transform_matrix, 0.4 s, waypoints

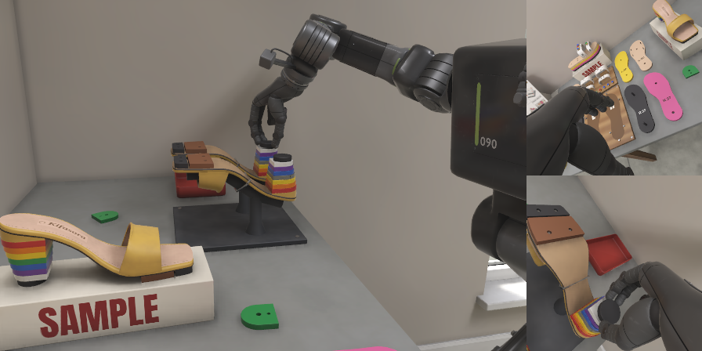R 390 -334 166, 1 -2 -100, 37 -93 2, 29, tips 16 26 124, 24 69 125, 6 69 125, -10 40 64, -21 39 57. L 326 265 315, 0 0 -100, -100 0 0, 96, tips 15 12 123, 21 -106 124, 4 -106 125, -13 -107 122, -28 -104 102. Base. Camera 708 534 343, -32 -91 -27, -94 33 1
right matrix: 0.927 0.374 0.010 0.390 0.375 -0.927 -0.017 -0.334 0.003 0.019 -1.000 0.166; gripper: 0.029; thumb: 0.016 0.026 0.124; index: 0.024 0.069 0.125; middle: 0.006 0.069 0.125; ring: -0.010 0.040 0.064; little: -0.021 0.039 0.057
left matrix: 0.001 -1.000 -0.003 0.326 -1.000 -0.001 -0.001 0.265 0.001 0.003 -1.000 0.315; gripper: 0.096; thumb: 0.015 0.012 0.123; index: 0.021 -0.106 0.124; middle: 0.004 -0.106 0.125; ring: -0.013 -0.107 0.122; little: -0.028 -0.104 0.102
base: 0.000 0.000 0.000

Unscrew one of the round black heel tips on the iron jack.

right matrix: 0.396 0.918 0.015 0.389 0.918 -0.396 -0.007 -0.335 0.000 0.016 -1.000 0.166; gripper: 0.014; thumb: 0.016 0.036 0.122; index: 0.024 0.063 0.124; middle: 0.006 0.064 0.124; ring: -0.010 0.040 0.059; little: -0.021 0.039 0.054
left matrix: 0.001 -1.000 -0.002 0.324 -1.000 -0.001 0.000 0.264 0.000 0.002 -1.000 0.316
base: -0.001 0.000 0.000
